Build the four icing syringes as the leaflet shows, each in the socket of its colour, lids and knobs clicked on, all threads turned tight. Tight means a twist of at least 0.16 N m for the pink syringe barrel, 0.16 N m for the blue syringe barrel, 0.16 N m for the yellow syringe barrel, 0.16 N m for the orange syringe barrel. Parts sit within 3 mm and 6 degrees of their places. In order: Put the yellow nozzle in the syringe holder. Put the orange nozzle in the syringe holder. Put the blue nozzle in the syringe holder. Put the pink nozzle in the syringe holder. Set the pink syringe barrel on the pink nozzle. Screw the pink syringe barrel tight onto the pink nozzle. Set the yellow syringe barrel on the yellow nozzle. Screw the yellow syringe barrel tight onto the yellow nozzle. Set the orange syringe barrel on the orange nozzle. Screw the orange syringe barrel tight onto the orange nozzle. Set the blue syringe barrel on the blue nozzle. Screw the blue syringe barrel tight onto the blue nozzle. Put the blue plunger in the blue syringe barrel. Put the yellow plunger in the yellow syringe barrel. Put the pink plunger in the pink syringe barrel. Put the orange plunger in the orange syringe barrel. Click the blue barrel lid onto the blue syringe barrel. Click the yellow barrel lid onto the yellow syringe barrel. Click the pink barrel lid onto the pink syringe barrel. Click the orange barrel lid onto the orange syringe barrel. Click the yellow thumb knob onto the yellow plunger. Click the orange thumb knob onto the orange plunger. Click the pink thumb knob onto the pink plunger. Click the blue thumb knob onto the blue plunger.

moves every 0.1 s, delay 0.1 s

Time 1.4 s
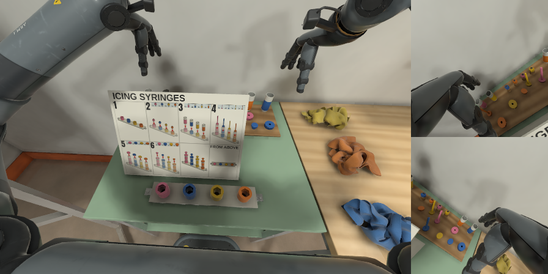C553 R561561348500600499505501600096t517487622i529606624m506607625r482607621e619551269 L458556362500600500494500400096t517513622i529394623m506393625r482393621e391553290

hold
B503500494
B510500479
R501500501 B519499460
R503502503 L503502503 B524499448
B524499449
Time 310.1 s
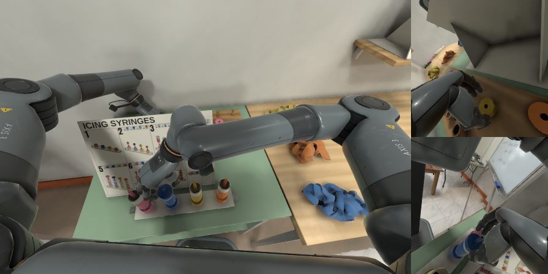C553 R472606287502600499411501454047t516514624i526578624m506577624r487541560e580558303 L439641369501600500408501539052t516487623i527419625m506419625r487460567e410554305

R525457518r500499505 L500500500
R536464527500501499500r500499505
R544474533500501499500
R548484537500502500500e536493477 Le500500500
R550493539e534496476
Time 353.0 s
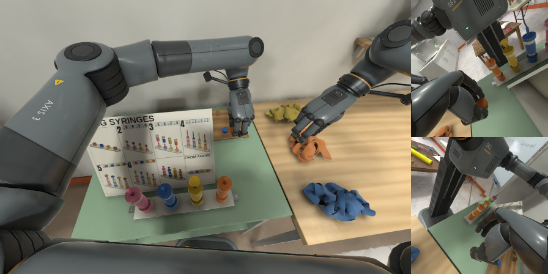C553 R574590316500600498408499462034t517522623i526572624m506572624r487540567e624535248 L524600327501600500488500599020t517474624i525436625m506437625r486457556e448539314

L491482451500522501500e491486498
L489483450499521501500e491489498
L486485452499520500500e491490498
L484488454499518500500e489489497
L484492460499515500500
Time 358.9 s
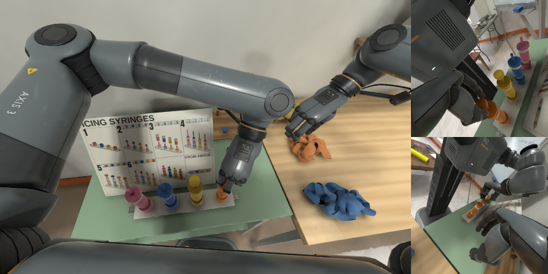C553 R570593321500600498406499466039t517519623i526574624m506574624r487540567e623540255 L513601291495600502539500592024t516476624i525436625m506436624r486457556e444534313

R467527534500508500500e490520536 L498487500t500499500i500500499m500500499
R465530537501509500500 L494478503500497500500t500504500i501494500m500494500r500501502
R464532538501509500500 L487471507500494500500t501506500i501491500m500491500r500501505
R463531538501509500500 L475471514500489500500t501505500m500492501r500502506
R462531538501509500500 L464474520500484500500t501502500r500502506e453486488
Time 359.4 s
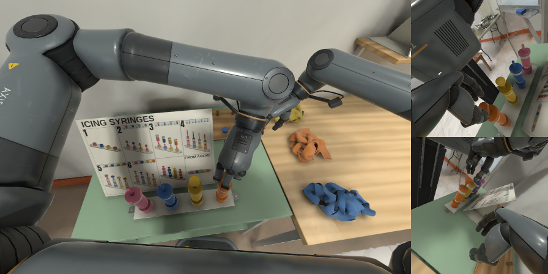C553 R552610341501600497402500481040t517519623i526575624m506575624r487540567e615553276 L509591293495600502533500594036t516481624i526428624m506428624r487459560e434529311

R462532538501510500500 L456479524500480499500r500501505e447487482
R463533538501510499500 L453484525501479499500t500499500m500499500r500500504e447492478
R465533537502509500500 L453487526500479500500e450496475
R468533535502508500500 L454489526500479500500e455498473
R474530529501507500500 L454491526500479500500e459499471
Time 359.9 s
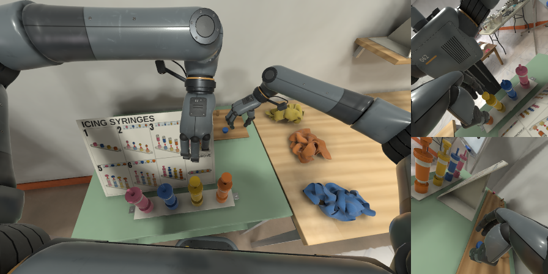C553 R533628361501600497400501497040t517519623i526575624m506575624r487540567e598565292 L485581306497600501495499600039t517481624i526426624m506426625r487460566e407525298

R480525522501506500500 L454492526500479500500e465499471
R488520513 L453492526501479500500e470500471
R494515507502502500500 L453492526501479500500e474501472
R498510503 L453492526500478500500e478501474
R500505501 L454492526500479500500e483500477
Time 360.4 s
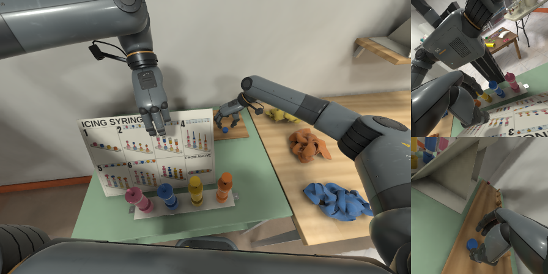C553 R525639370501600498400501505040t517519623i526575624m506575624r487540567e589570297 L460577320499600501456499590039t517481624i526426624m506426625r487460566e390526282

L454493526501479500500
R500501499 L454493526501479500500
L453492526500479500500
L453493527500479500500
L453496527500479500500
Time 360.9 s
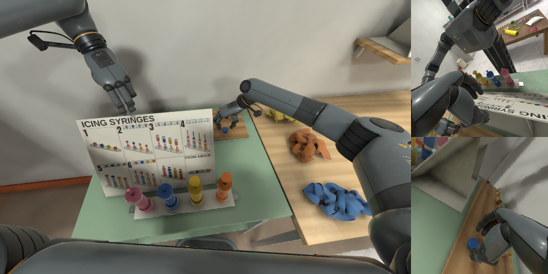C553 R525640370501600499400501505040t517519623i526575624m506575624r487540567e589570297 L435572335500600500424500565039t517481624i526426624m506426625r487460566e384527274

L453501526500478501500
L455509526501479501500e499502499
L456518525501480500500e500503502
L460529523501482500500
L465540520500484500500
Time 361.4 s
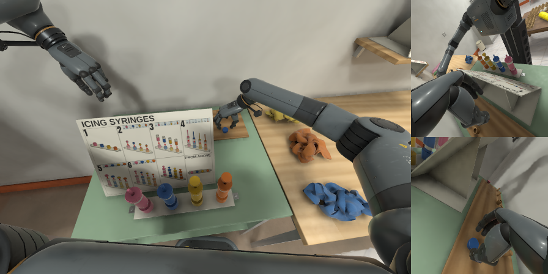C553 R525640370501600499400501505040t517519623i526575624m506575624r487540567e589570297 L409577349501600500405501530039t517481624i526426624m506426625r487460566e384529274

L472549517500487500500
L478555514501490500500
L483558510501492501500e502518511
L487560507501494501500e504518513
L492561506501496500500
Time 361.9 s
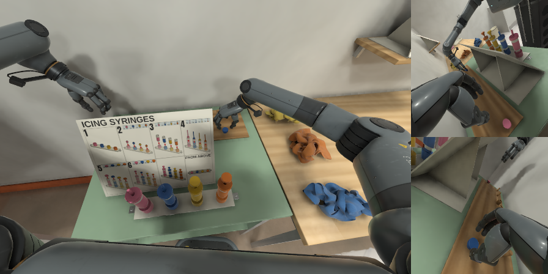C553 R525640369501600499400501505040t517519623i526575624m506575624r487540567e589570297 L396605357501600500400501509039t517481624i526426624m506426625r487460566e385539281

L496560504501498500500
L498553502
L499542501501499500500
L501529500
L501518499e504506506
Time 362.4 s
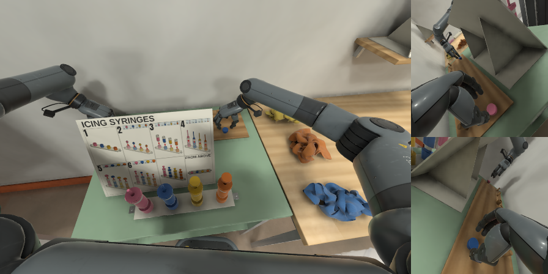C553 R525640369501600499400501505040t517519623i526575624m506575624r487540567e589570297 L394634359501600500400501505039t517481624i526426624m506426625r487460566e388552286

L501510500e503502504
L500505501
hold
hold
R500500500
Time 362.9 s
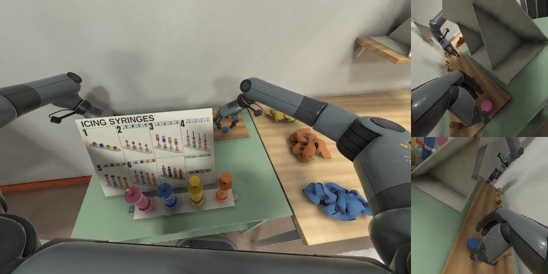C553 R525639370501600499400501505040t517519623i526575624m506575624r487540567e589570297 L394636359501600501400501505039t517481624i526426624m506426625r487460566e389552288

hold
L501500500
L501503499
L501506499
L501509500
L501510500
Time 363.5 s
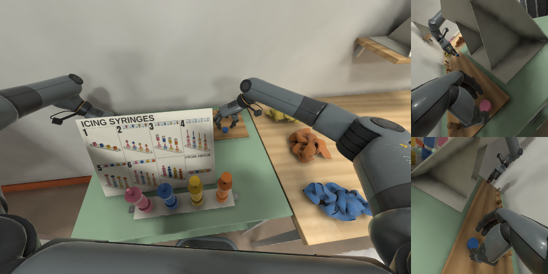C553 R525639370501600499400501505040t517519623i526575624m506575624r487540567e589570297 L394639359501600501400501505039t517481624i526426624m506426625r487460566e390554288

L500508500
L499506500t500497500i500502500m500503500
L500504500t500495500i500504500m500505500
L501502500t500495500m500505500
L500501500t500495500i500504500m500505500
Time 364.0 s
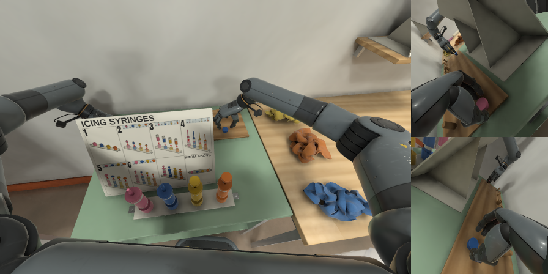C553 R525639370501600499400501505040t517519623i526575624m506575624r487540567e589570297 L394642359501600501400501505031t517477624i526429624m506430625r487460566e391556289

Lt500496500i500504500m500505500
Lt500496500i500504500m500505500
Lt500496500i500504500m500505500
Lt500501500i500504500m500499500
Lt500495499i500501500m500502499
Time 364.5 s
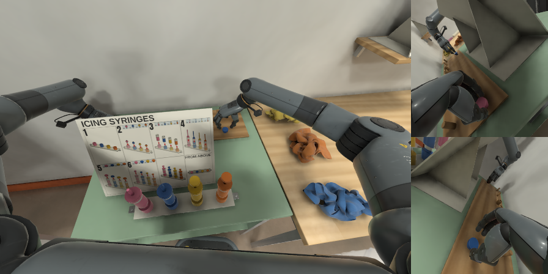C553 R525639370501600499400501505040t517519623i526575624m506575624r487540567e589570297 L394642359501600501400501505024t517474624i525434625m506435625r487460566e391556289

Lt501487497i500503499m500506498r500500498
L500499500t502484496i500504499m500507498r500500497
L500493500t501487496i500506498m500507497r500500497
L500485499t501486496i499507498m500508497r500500497
L501474499r500500497
